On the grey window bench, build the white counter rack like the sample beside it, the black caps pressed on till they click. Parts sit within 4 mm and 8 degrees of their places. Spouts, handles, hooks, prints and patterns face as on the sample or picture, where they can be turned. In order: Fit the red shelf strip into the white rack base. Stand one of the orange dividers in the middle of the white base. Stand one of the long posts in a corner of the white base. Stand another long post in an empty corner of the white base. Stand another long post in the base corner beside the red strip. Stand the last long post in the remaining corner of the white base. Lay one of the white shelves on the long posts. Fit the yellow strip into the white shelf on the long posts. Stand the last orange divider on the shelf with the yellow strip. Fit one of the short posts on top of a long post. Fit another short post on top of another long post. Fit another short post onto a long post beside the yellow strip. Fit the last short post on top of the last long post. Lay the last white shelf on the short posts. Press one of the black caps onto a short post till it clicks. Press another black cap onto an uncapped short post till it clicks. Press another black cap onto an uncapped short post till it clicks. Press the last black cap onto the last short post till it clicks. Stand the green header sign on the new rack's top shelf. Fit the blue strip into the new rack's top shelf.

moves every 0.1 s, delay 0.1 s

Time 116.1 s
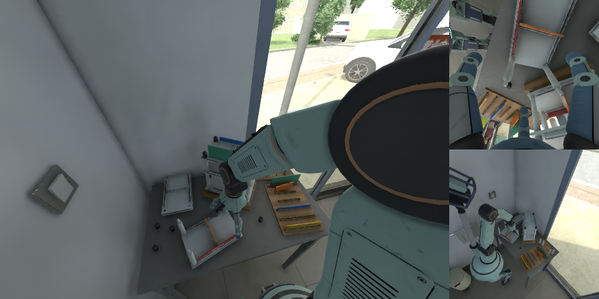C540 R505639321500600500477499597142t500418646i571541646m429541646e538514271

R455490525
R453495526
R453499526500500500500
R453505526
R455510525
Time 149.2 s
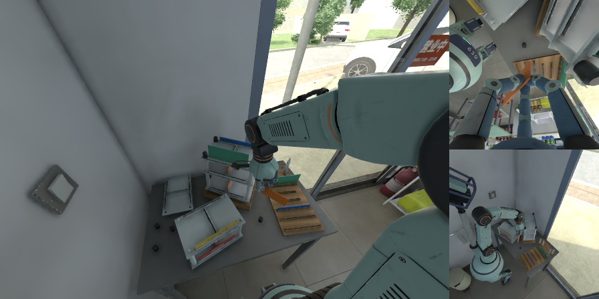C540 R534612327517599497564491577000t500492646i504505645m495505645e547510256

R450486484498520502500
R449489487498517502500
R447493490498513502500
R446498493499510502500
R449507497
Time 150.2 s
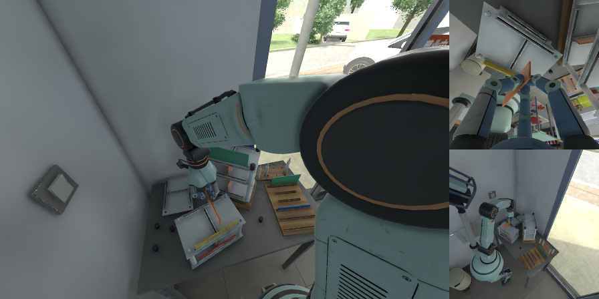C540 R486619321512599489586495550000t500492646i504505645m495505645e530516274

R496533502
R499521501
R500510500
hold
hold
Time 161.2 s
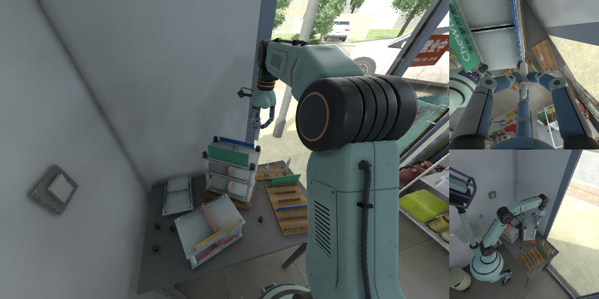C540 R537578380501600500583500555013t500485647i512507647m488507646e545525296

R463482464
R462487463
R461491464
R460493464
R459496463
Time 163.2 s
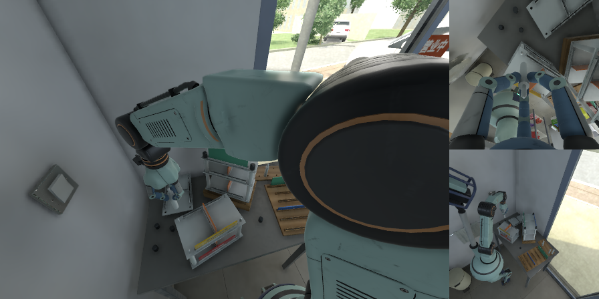C540 R459609314501600500583499555013t500485647i512507647m488507646e526516269

R496541497
R499527499
R500515500
hold
hold
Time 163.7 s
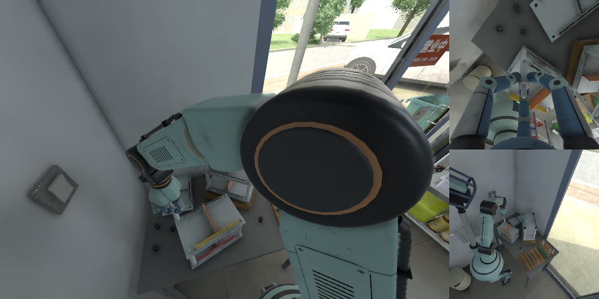C540 R458622313501600500583500555013t500485647i512507647m488507646e521518272

hold
hold
R500502500501500500500t500512494i483491489m516491491
R501505499501500501500t500516491i478488485m520489487
R501507499
R500507500m521488486
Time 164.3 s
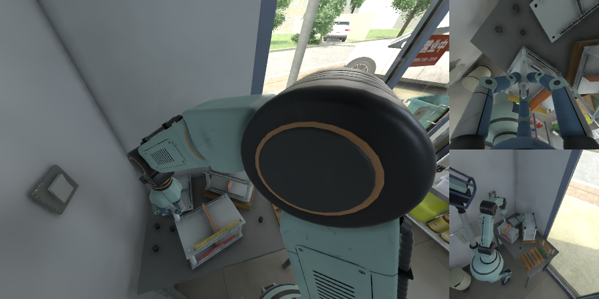C540 R458624313500600501583500555012t500486646i511507646m488507646e522518272

R500509501
R500510500
R500510500
R499512500
R499511500
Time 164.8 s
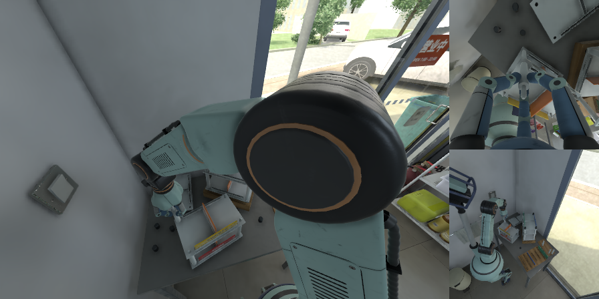C540 R458628313500600501583500555012t500486646i511507646m488507646e519519274

R500508500
hold
hold
R500503500
R500501500
R500500500
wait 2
Rt500508496i489494494m511494494
Rt500501500i499500500m501500500
Rt500498500i502501500m498501500
Rt500496500i503502500m497502500
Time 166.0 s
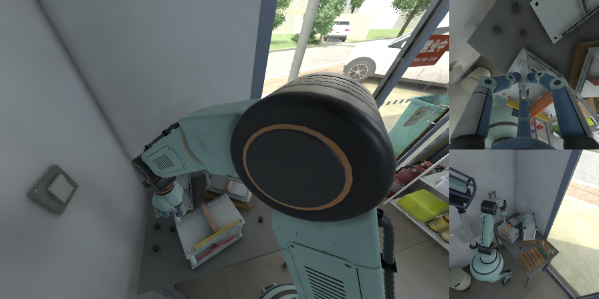C540 R458629313500600501583500555014t500484646i513508647m487507646e520520274

Rt500493500i506504500m494503500
Rt500493500i507504500m493504500
Rt500497500i505502500m495503500
Rm498501500
R500496500
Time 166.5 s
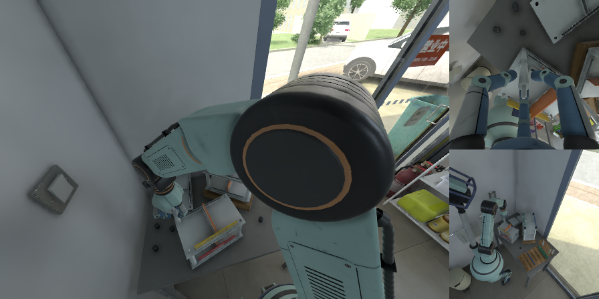C540 R458629313500600501583500555029t500477646i519511646m480511646e520520274

R500490500
R500481500
R501472500
R504463503
R509455507
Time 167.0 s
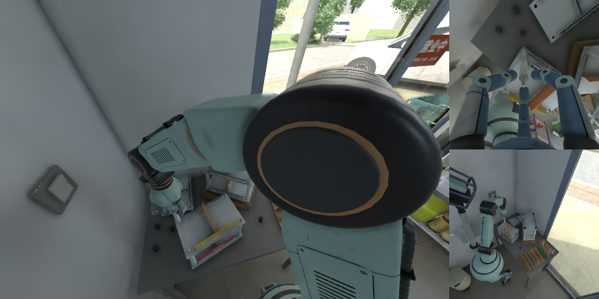C540 R459619313500600501583500555029t500478646i520511646m481511646e524517270

R516454512
R523458518
R530463523
R534469527
R537476529
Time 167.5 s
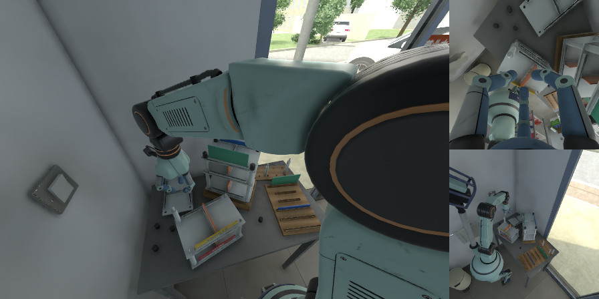C540 R471596322499600501583500555029t500478646i520511646m481511646e535513266

R538481530
R540485531501499499500
R541487532501498499500
R541490532500498499500
R541493533500498499500
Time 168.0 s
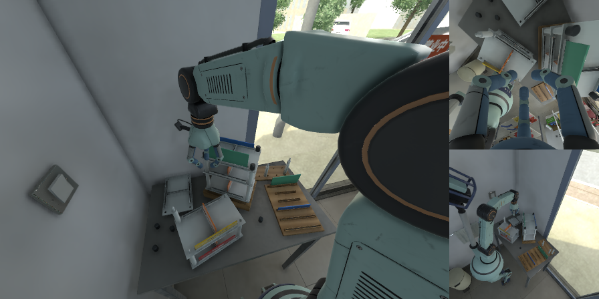C540 R492586339499600500582500557029t500478646i520511646m481511646e540513268

R542496533500497499500
R542498533500497499500
R541500533501497499500
R541501533501497499500
R542504533500497499500
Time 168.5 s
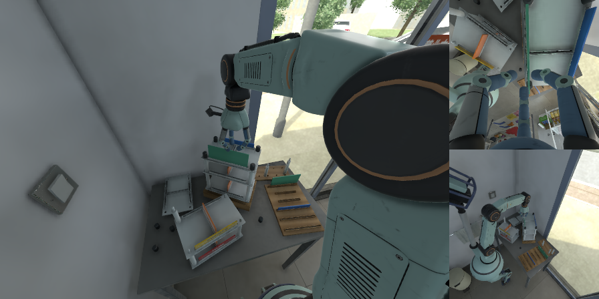C540 R515585357500600500579500561029t500478646i520511646m481511646e542515276

R542506534500497499500
R541509534501497499500
R540512532501497499500
R539516531500497499500
R538521531500497500500
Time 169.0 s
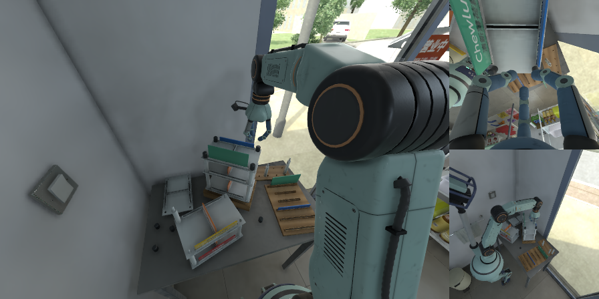C540 R538589375500600499576500566029t500478646i520511646m481511646e546522291

R535526530501497500500
R534530527501498499500
R531535525
R527540522500499499500
R523544519
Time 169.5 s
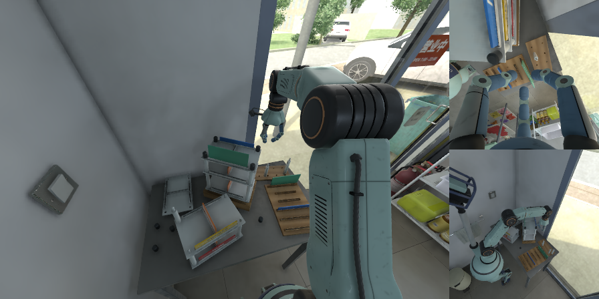C540 R556606390500600499573501568029t500478646i520511646m481511646e552533306

R519546516501500500500
R515549512
R511551509
R507550507
R505548505
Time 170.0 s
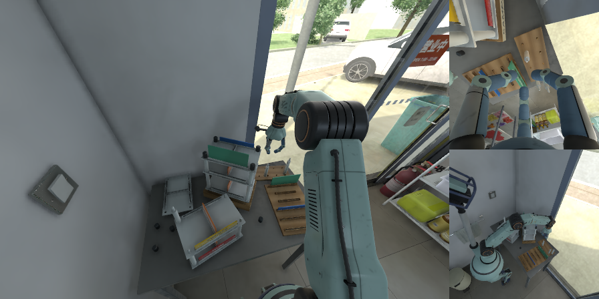C540 R565632397500600499573501569029t500478646i520511646m481511646e556544317

R503539502
R501526501
R500514500
hold
hold
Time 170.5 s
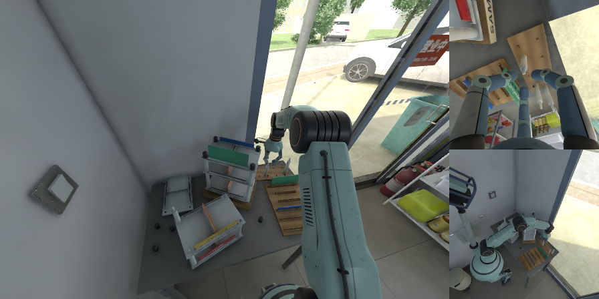C540 R566648398500600499573500569029t500478646i520511646m481511646e556549321

hold
R500504500
R500509500
R500516500
R500522500
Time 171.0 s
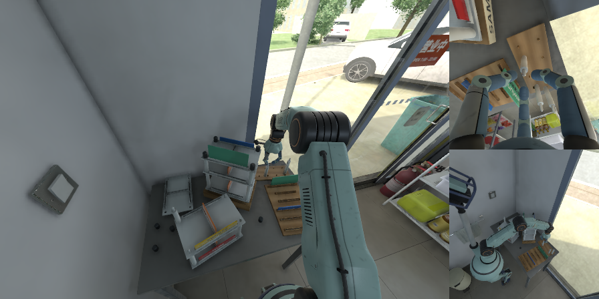C540 R566650398500600500573500569029t500478646i520511646m481511646e556551322

R499525500
R499524500
R500518500
R500512500
R500505500
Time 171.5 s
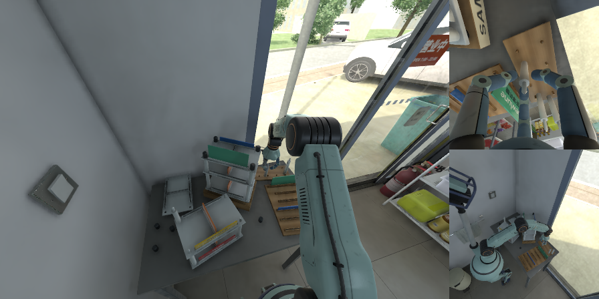C540 R566662398500600499572500569029t500478646i520511646m481511646e557556325

hold
R500500500
hold
Rt500504500i496498500m504498500
hold
Rt500504500i496498500
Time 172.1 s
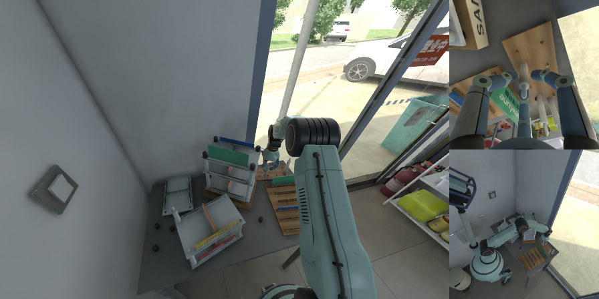C540 R566663398500600500572500569024t500480646i518510647m483510646e557556325

Rt500504500i496498500m504498500
Rt500504500i496498500m504498500
Rt500504500i496498500m504498500
Rt500504500i496498500m504498500
Rt500502499i497498499m502498499
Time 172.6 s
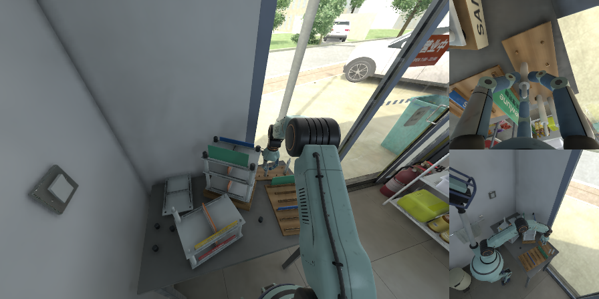C540 R566663398500600500572500569015t500485647i514508647m486508647e557556325

Rt500505497i492496496m507495496
Rt500509495i487493492m512492492
R500499500t500511495i487492492m514492492
R500494500t500510495
R500488500i488493493m513493493
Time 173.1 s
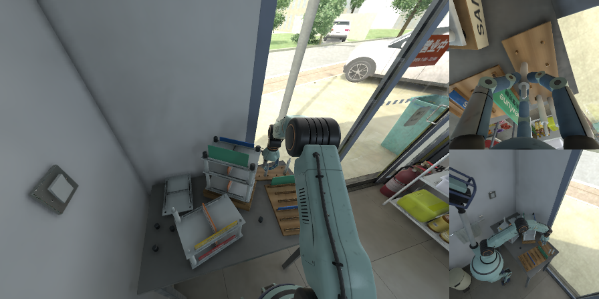C540 R566662398500600499572500569013t500486646i512507646m487507646e557555324

R500481500
R500474500
R499464498
R498455497
R496450495
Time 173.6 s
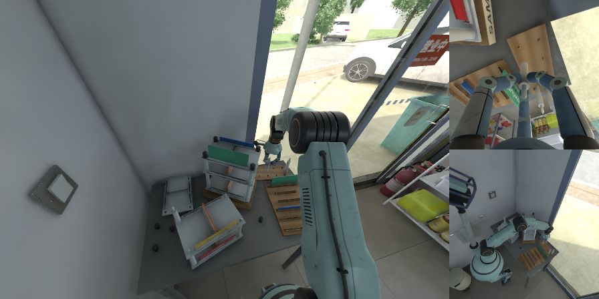C540 R565645397500600500573500569013t500486646i512507646m488507646e556547319

R495449492
R493448489
R491450487499499500500
R489451484
R487453481500499500500
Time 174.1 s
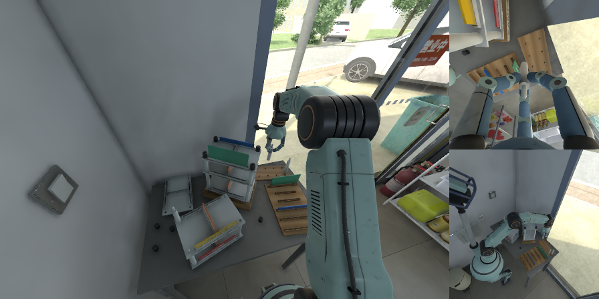C540 R561617391500600500572500569013t500486646i512507646m488507646e553534308

R485455476500498500500
R484458473499497500500
R482461470499496500500
R481464468499496500500
R480467464500497500500
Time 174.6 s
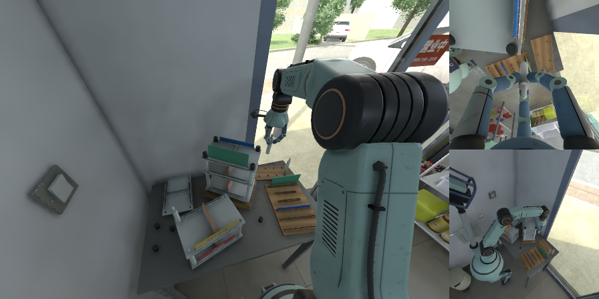C540 R553597377501600500568500573013t500486646i512507646m488508646e550523294

R478471461500497500500
R477475459499497500500
R476480459499496500500
R473485459499496501500
R470489459499497501500m512492492
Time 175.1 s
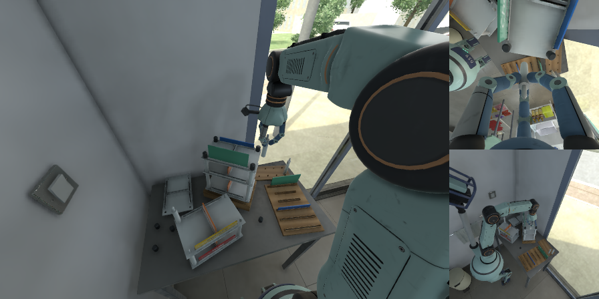C540 R539582353501600501563499578013t500486646i512507646m488508646e547512267

R466497464499497500500
R461507470499497500500
R459518480499498501500
R458526488
R461533494
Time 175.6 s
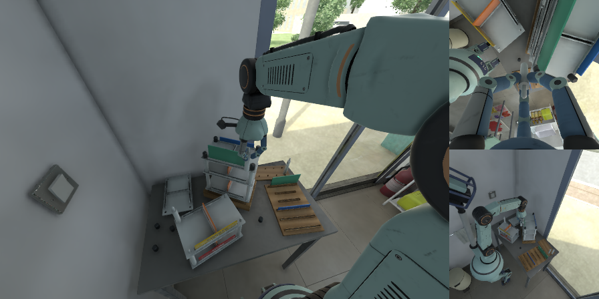C540 R518588339501600500560499580013t500486646i512507646m487507646e546510259

R465540498
R472545500
R479548500
R486547500
R492544500
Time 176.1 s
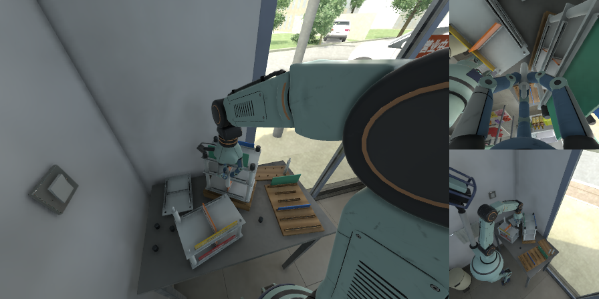C540 R504612339501600500560500580013t500486646i512507646m487507646e540513269

R496532500
R499519501
R500509500
hold
hold
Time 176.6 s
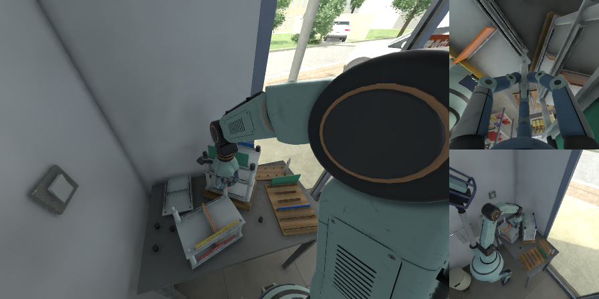C540 R503622339500600500560500580013t500486646i512507646m487507646e538515274

hold
R501502501500499501500t500514492i483490488m517489489
R502505501t500516492i481489488m519488488
R501507500500500501500i481489487
R500509500
R500510500
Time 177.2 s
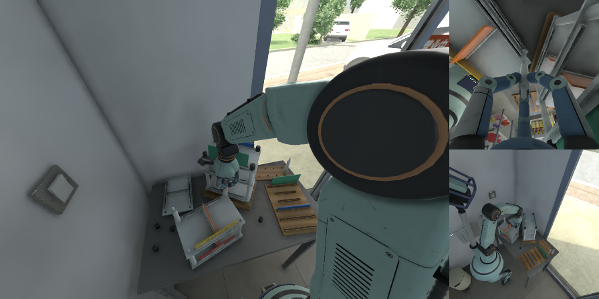C540 R504624339499600500559501581012t500486646i512507646m487507646e538515274

R500510500
R499510500i482489488m519488487
R499512500
R500511500
R500508500
